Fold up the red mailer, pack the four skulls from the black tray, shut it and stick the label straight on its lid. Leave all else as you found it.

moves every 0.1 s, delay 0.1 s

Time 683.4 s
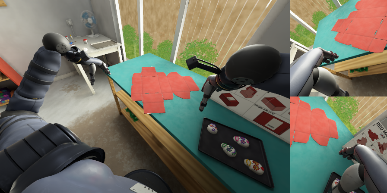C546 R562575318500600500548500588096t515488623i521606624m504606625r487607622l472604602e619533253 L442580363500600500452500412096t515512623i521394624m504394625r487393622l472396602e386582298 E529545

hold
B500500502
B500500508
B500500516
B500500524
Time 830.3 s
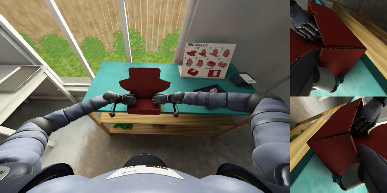C553 R528661356501586551400499502014t516535622i519564625m505566625r487564621l473567610e610578297 L474661356494585553400492502003t514463622i517444623m505444623r487444621l472442610e395600283 E500553

hold
R502514501t501504500i502499500m499498500r500496501l500495499 L498508500500502497500
R502511500t501517495i501490497m500494498 L498506502500503495500
R502508500503500501500t503531486i501482494m500490496 L498503503500503494500
R501504500t505536480i500481492m500490495l500499500 L498501503501502494500
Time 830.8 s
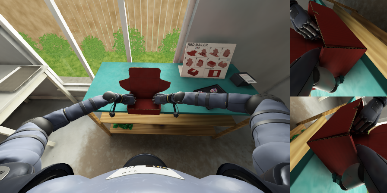C553 R528660356501586551400500502013t515535623i520562624m504564625r487562622l473564609e610579296 L474661356496585553400494502003t514463622i517445623m505444623r487445621l472442610e395600283 E500553

R500501500t505536480i499485494m500492497r500499500l500499500 L498499504501503493500
R500497499r500497500l500497500 L499495503501503493500
R499489499503499503500i499485494 L499487502
R499481499t506535480i500482492m500493498r500497500l500497500 L500479500500502496500
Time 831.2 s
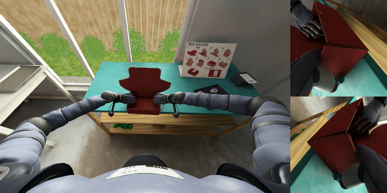C553 R529659354503586551400501504003t515539622i520557623m504557622r487560622l473562609e612581293 L474660356501585553400499503003t514463622i517445623m505444623r487444621l472442610e394599281 E500553

R500475500502499502500t506535480i500480491m500492497r500497500l500497500 L501475499
R500474499t505536480 L501473499
R499475500m501492497r501493497 L501474500i503517492r501506498l500502499
R499475500 L500475500
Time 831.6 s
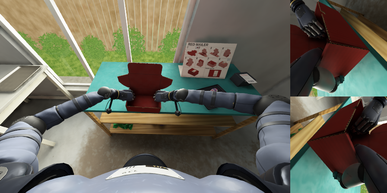C553 R529649354502585553400500504003t514539622i517557623m503557623r487558622l472558609e615577292 L474649356503585553400501505003t514462622i517445623m505444624r487443621l472442610e391595281 E500553

R499475500 L499474499
R496475500 L497475497e492488500
R488475497500498501500 L488476493500498499500e486485494
R480477496500496501500 L481479490500496499500
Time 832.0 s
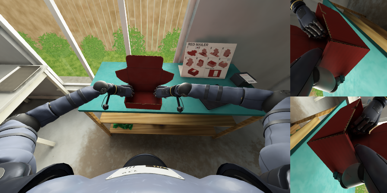C553 R528638354501585553400499503003t514538623i517556623m504557623r487557622l472557609e617570292 L473638356504585553400501505003t515463622i522445623m505444624r488444621l473443609e388591282 E500553

R484487497 L485488493
R493496499t507537479r500495498
R500500500 L501501500499500499500i497518491l501501500
hold
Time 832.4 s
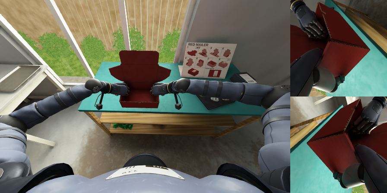C553 R523632353499585553400500500003t514538623i517556623m504557623r487557622l472558609e615568295 L468632353502584554400502502003t515463622i522445623m505444624r488444621l473443609e384587278 E500553

hold
Li493519490
L499501499 B500500496
B500500488
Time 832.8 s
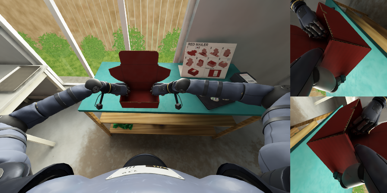C553 R523632353499585553400499499003t514538623i517556623m504557623r487557622l472558609e615568295 L468632353503585553400502501003t518463623i527445623m505444623r488444621l474443609e383587278 E500553

Li498519491r501507497l501501499 B500500478
L502500500 B500500470
L502500500i500517492 B500500463
R501500499 Li503515494l501499500 B500500456
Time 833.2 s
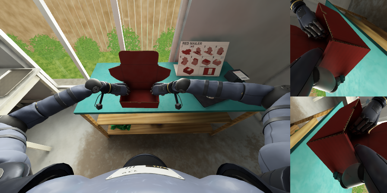C553 R523632353499585553400499500003t514538623i517556623m504557623r487557622l472558609e615568295 L467632353503585553400502502003t515463622i517445623m505444623r487444621l474443609e383587278 E500553

B500500449
B500500442
L502500500t504465480i501518491l498500500 B500500436
R501500499 B500500432
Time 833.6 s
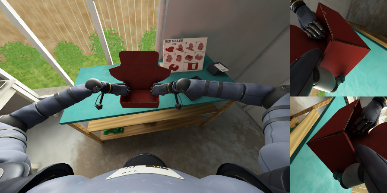C553 R523632353499585553400499499003t514538623i517556623m504557623r487557622l472558609e615568295 L468632353503585553400502502003t516463622i520444624m505444623r488444621l475442609e384587278 E500553

B500500428
Li503515493l500501500 B500500425
B500500422
L501499500 B500500420
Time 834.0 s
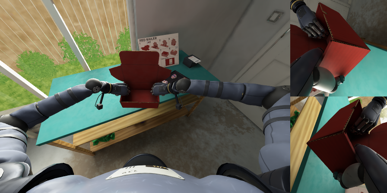C553 R523632353499585553400499500003t514538623i517556623m504557623r487557622l472558609e615568294 L468632353503585553400502502003t515463622i517445623m505444623r487444621l473442609e384587278 E500553

Rt508537479i503480491m500492496r501496499 B500500419
B501500420
B501500421
B500500423
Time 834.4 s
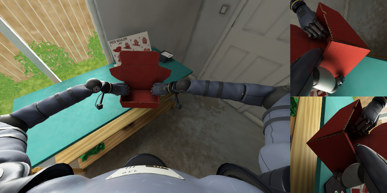C553 R523632353499585553400499500003t514538623i519556624m504557623r487557622l472558609e615568294 L468632353503585553400502502003t515463622i517445623m505444623r487444621l473442609e383587279 E500553

Ri501481491r500497499 B500500427
B500500431
B500500435
Ri503480490r501498499 L500500500 B500500440
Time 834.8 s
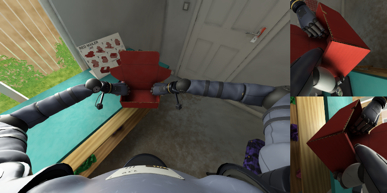C553 R523632353499585553400499500003t514538623i517556623m504557623r487557622l472558609e615568294 L468632353503585553400502502003t515463622i517445623m505444623r487444621l473442609e383587279 E500553

B500500447
B500500453
Ri501481491r500496498 L499500499 B500500461
R498499500 B500500468
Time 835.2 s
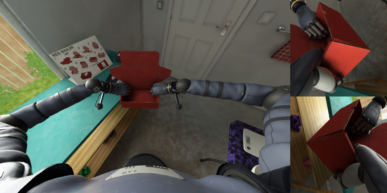C553 R523632353499585553400499500003t514538623i519556624m504557623r487557622l472558609e615568294 L468632353503585553400502502003t515463622i517445623m505444623r487444621l473442609e383587278 E500553

B500500477
R498500500 B500500485
Rt506537479i499482492 L499500500 B501500493
B505500499
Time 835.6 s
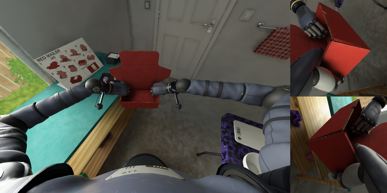C553 R523632353499585553400499499003t515538623i521556624m504557623r487557622l473558609e615568295 L468632353503585553400502502003t515463622i517445623m505444623r487444621l473442609e383587278 E500553

B515500501
Ri503479489 B528500501
B539500500
B548500500
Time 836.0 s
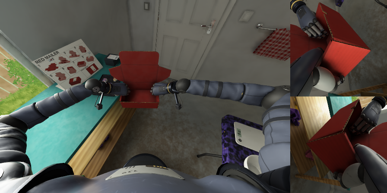C553 R523631354499585553400499499003t514539623i517556624m504557623r487557622l472558609e615568297 L468632354503584554400502502003t515463622i517445623m505444623r487444621l473442609e383587280 E500553

Ri501480490r501497499 B556500501
R499500500 B560500501
Ri500482491 B562500501
Ri498484492 B561500501
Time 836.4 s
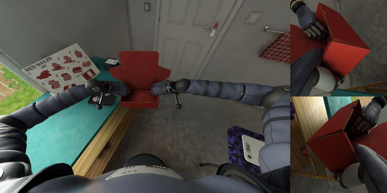C553 R523632353499585553400499500003t515538623i522556624m504557623r487557622l473558609e615568295 L467632353503585553400502502003t515463622i517445623m505444623r487444621l473442609e383587278 E500553

B557500501
Ri499482492 B551500501
B543500501
B532500500
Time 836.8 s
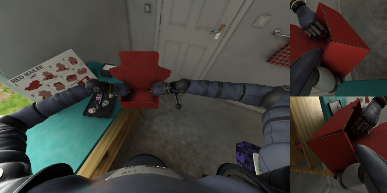C553 R523632353499585553400499499003t515539623i521557624m504557623r487557622l472558609e615568294 L467633353503585553400502502003t515463622i517445623m505444623r487444621l473442609e383587277 E500553

Rt504536479i496485493m501491496 B520500500
hold
B501500505
Ri497483492 B500500512
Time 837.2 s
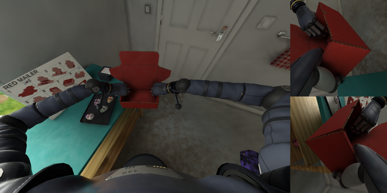C553 R523632353499585553400499500003t517539623i523557624m504557623r487557622l472558609e615568293 L467633352503585552400502502003t515463622i517445623m505444623r487444621l473442609e383587277 E500553

B500500521
L499500502t504465481i502516493 B500500529
R498500501 L499500501 B500500537
R498499499 B500500544
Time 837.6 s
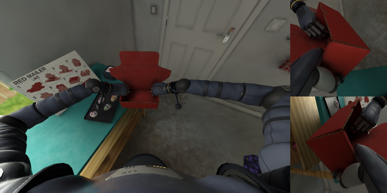C553 R523632353498585553400498499003t517539623i523557624m504557623r487557622l473558609e615568294 L467632353503585553400502502003t515463622i517445623m505444623r487444622l473442609e383587278 E500553

B500500551
L499499499 B500500557
R498500500 B499500562
B500500567
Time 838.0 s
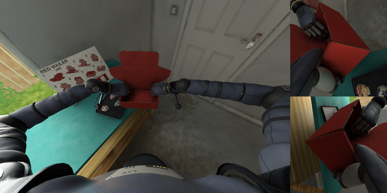C553 R522632353498585553400498499003t517539623i523557624m504557623r487557622l473558609e615568295 L467632353503585553400502502003t514463622i516445623m505444623r487444621l473442609e383587278 E500553

R499500499t503536479i497482491 B500500571
B500500575
B500500577
Ri494484492 B500500579
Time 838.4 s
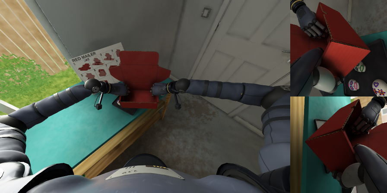C553 R522632353498585553400498499003t517538623i526556624m504556623r487557622l473558609e615568295 L467632353503585553400502502003t514463622i516445623m505444623r487444622l473442609e383587278 E500553

B500500581
R499500499 B500500581
Ri494483491 B500500580
B500500578
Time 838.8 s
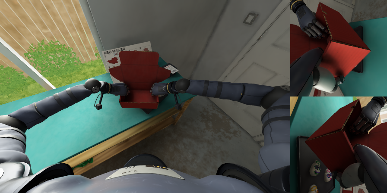C553 R522632353498585553400498500003t517538623i525556624m505557623r487557622l473557609e615568295 L467632353503585553400502502003t514463622i516445623m505444623r487444621l473442609e383587278 E500553

Ri497481491 B500500576
Ri503479490m500491495 B500500572
B500500568
B500500564
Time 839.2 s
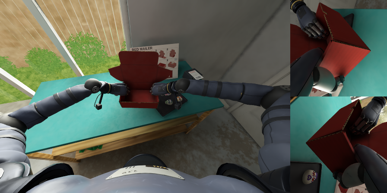C553 R522632353499585553400499499003t514539623i517557623m504557623r487557622l473558609e615568295 L467632353503585553400502502003t514463622i516445623m505444623r487444621l473442609e383586278 E500553

B500500558
B500500551
R501500499 B500500545
B500500538
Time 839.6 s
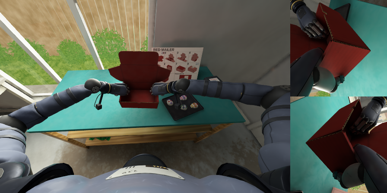C553 R522632353499585553400499499003t515539623i518557623m503557623r487557622l473558609e615568295 L467632353503585553400502502003t514463622i516445623m505444623r487444621l473442609e383586278 E500553

L502500500 B500500530
B500500522
B500500514
R501499500 L502499500
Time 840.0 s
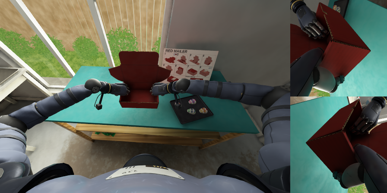C553 R522632353499585553400499499003t515539623i518557623m503557623r487557622l473558609e615568295 L467632353503585553400502502003t514463622i516445623m505444623r487444621l473442609e383587278 E500553

hold
hold
hold
Rt504536480m501490495r500498500
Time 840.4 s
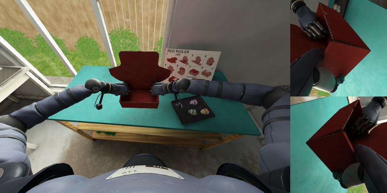C553 R522632353499585553400499499003t515539623i518557623m503557623r487557622l473558609e615568295 L467632353503585553400502502003t514463622i517445623m505444623r487444621l473442609e383587278 E500553

hold
hold
R504513501500501500500 L504512503500501500500
R508526502500502500500r500499500 L508525507500502500500
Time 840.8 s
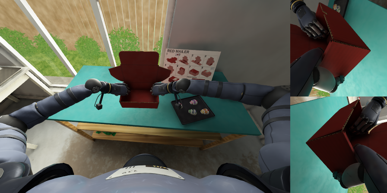C553 R523632353499585553400499499003t515539623i518557623m503557623r487557622l473558609e615568295 L467632353503585553400502502003t514463622i517445623m505444623r487444621l473442609e383587278 E500553

R510530503500503500500 L510530509500502500500
R509529504500503500500 L510529510500502500500
R509530503500503500500 L509529509500502500500
R508529502500503500500r501500500 L509528507500502499500
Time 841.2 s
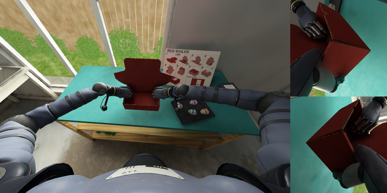C553 R526644354501585552400499503003t515539623i518557623m503557623r487557623l473558609e614575293 L471644357504585553400501506003t514463622i517445623m505444623r487444621l473442609e389593281 E500553

R507527502500503500500 L508527506500502499500t503465481r501508496l500501500
R506524501 L507523506
R503518501500501500500t503535480r500498499 L504518504501500500500
R501512500 L501513501
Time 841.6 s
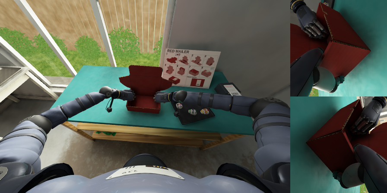C553 R530656356503585552400499507003t515539623i518557624m503557623r488558623l473558609e613581292 L475656360506585552400502509003t514463622i517445623m505444623r487444621l472442609e395598283 E500553

R500506499 L500506499
R500505499
hold
hold
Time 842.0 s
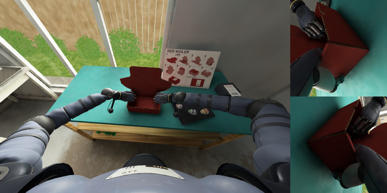C553 R530659356503586551400499508003t514539623i518557623m503557623r487558623l472558609e612582292 L475659360506585552400502509003t514463622i517445623m505444623r487444621l472442609e396600284 E500553

R500500500500500500500 L500500500500500500500
hold
hold
Rr500497499l499500500
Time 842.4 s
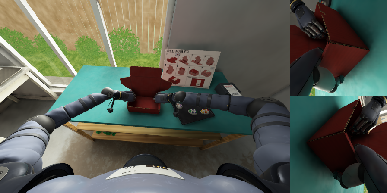C553 R530659356503587550400499508003t514539623i518557623m503557623r487558623l472558609e612582293 L475659360506586551400501509003t514463622i517445623m505444623r487444621l472443609e397599284 E500553

hold
R500500500500500500500 L500500500500500500500
Rr500498499l501500500
hold
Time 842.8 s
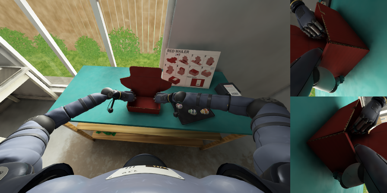C553 R530659356503587550400499508003t514539623i518557623m503557623r487557623l472558609e612581293 L475659360506586551400501509003t514463622i517445623m505444623r487444621l472443609e396599284 E500553

hold
hold
R500500500500500500500 L500500500500500500500
hold
hold
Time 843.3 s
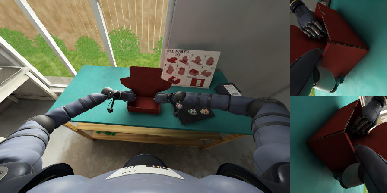C553 R530659356504587550400499508003t514539623i518557623m503557623r487558622l473558609e612581293 L475659360506586551400501510003t514463622i517445624m505444623r487444621l472443609e396599284 E500553

hold
Rt502524489i501485493m501493497 Lt502476490i503512495m500505498r501505498
Rt500506498i501497499m500498499r500499500 Lt500494498i501503499m500501499r500501500
Rt500499500i500501500m500501500r500501500l500501500 Lt500501500i499499500m500499500r500499500l500499500
Rt500498500i500502500m500502500r500503500l500503500 Lt500502500i499498500m500498500r500498500l500497500
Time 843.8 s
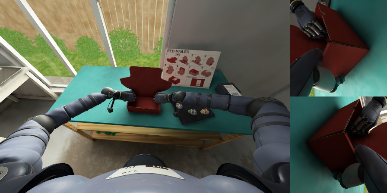C553 R530659356504587550400499508005t514538623i519557624m503558623r486558623l473558609e612581293 L475659360506586551400501510005t514464623i518444624m505443624r487443622l473443609e397599284 E500553

Rt500497500i499503500m500503500r500504500l500504500 Lt500503499i499497500m500497500r500496500l500496500
Rt500494500i500506500m500506500r500507500l500508500 Lt500506500i499494500m500494500r500493500l500492500
Rt500490500i501509501m500507501r500509499l500509500 Lt500508501i500493501m500493501r500491500l500491500
Rt501492501i502507502r501506499 Li502493501m500494501l500492500
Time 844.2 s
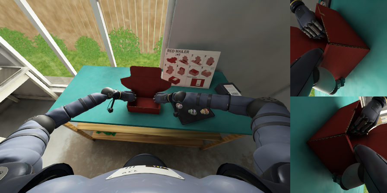C553 R530659356504587550400499508014t514533623i518562624m503562623r486563622l473564609e612581293 L475659360506586551400501510015t514469623i517440624m504438624r487438622l473437609e397599284 E500553

Ri502502501m501503501 Li503495501m500496501
Ri502500501 Lt501501501
R500498499501500500500t500497500i501502500m501504501r500503500l500504500 L500498499t501503501i502496501m500496501r500497500l500496500
R500492496503499500500 L500491497502500499500l500497500
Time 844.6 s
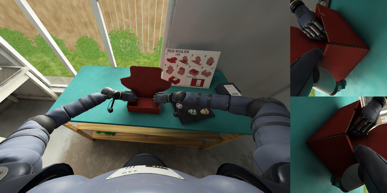C553 R530659356503586550400499508025t515526624i521567625m504566624r487568622l473569609e612581293 L475659360506586551400501510025t514474624i519433625m504433625r487432621l473430609e396599284 E500553

R500483493i500503500 L499481494i501497500
R500472490 L499471490501500499500
R499463489 L498463489
R502463487500502500500 L495463488499498499500
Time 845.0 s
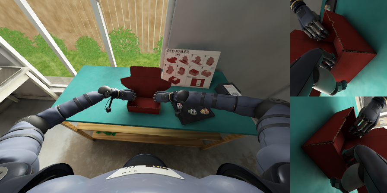C553 R530649352503585552400499507031t515524624i521570625m504570625r487571622l473573609e616580290 L475649357507585553400502510031t515476625i521430625m504430625r487430621l473428609e393597282 E500553

R508466486498505502500 L489466487498495498500
R522474482495511506500 L475473485495489495500
R535479478493517508500 L462481483491484493500
R542483476492520509500 L455484483490481492500e470476467
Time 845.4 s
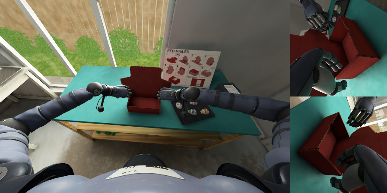C553 R537636345504588548402494520031t515524624i521570625m504570625r487571622l473573609e624574282 L466636350505587549400508497031t515476625i521430625m504430625r487430621l473428609e384590276 E500553

R545485478493521510500t500496500i500504500m500504500r500504500l500504500 L452486485491479491500t500504500i500496500m500496500r500496500l500496500e472473465
R548487482494523511500 L449487491491477490500e475472464
R551488486494525510500t500495500i500505500m500506500r500505500l500505500 L447489496492475491500t500505500i500496500m500496500r500496500l500496500e480471467
R553489489494526510500t500495500i500505500m500505500r500505500l500505500 L446489498492475491500t500506500i500495500m500495500r500495500l500495500
